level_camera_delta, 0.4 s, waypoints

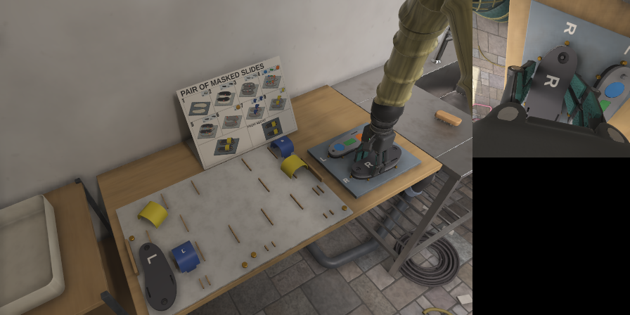R 397 795 725, 1 100 -2, -48 2 87, 65. Base. Camera 853, -5 71 70, 100 7 0

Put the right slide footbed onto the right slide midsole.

R500506500500500500496 B500500500
